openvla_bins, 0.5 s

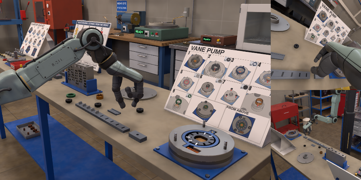R -25 46 930, 1 95 30, 96 -10 27, 10, tips 19 36 149, 21 77 150, 8 53 89, -13 48 80. Base. Camera 430, 0 -95 -31

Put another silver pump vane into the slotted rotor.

62 126 188 129 75 111 21 128 128 128 128 128 128 128 128 128 128 128 128 128 128 128
